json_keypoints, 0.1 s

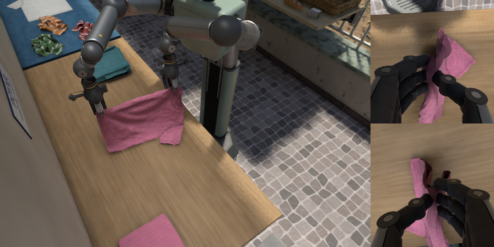R 683 -92 1053, 2 5 -100, -39 -92 -5, 1, tips 0 -7 143, 23 11 147, 0 11 145, -23 11 147. L 363 44 1052, 1 5 -100, 39 92 5, 1, tips 0 7 143, 23 -12 147, 0 -11 146, -23 -11 146. Base. Camera 1013 699 1898, -48 -42 -77, -66 75 -1
{"right": {"points": [680.7, -97.0, 1172.9, 686.8, -82.1, 1053.5, 678.7, -101.0, 1052.5], "thumb": [0.0, -7.4, 142.9], "index": [23.0, 11.3, 146.9], "middle": [0.0, 10.9, 145.5], "ring": [-23.0, 10.9, 146.8]}, "left": {"points": [361.6, 38.3, 1172.1, 367.0, 53.5, 1052.8, 358.9, 34.4, 1051.8], "thumb": [0.0, 7.2, 142.9], "index": [23.0, -11.6, 146.9], "middle": [0.0, -11.2, 145.5], "ring": [-23.0, -11.3, 146.3]}, "base": [0.0, 0.0, 0.000]}

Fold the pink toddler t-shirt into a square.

{"right": {"points": [675.5, -107.0, 1200.0, 683.3, -90.8, 1080.9, 674.2, -108.5, 1079.6], "thumb": [0.0, 4.1, 136.9], "index": [23.0, 11.6, 147.0], "middle": [0.0, -4.1, 138.6], "ring": [-23.0, 10.8, 146.8]}, "left": {"points": [365.7, 49.4, 1199.7, 373.6, 66.6, 1080.8, 364.6, 48.9, 1079.3], "thumb": [0.0, -3.5, 137.6], "index": [23.0, -11.0, 146.1], "middle": [0.0, 4.0, 138.7], "ring": [-23.0, -11.6, 146.4]}}
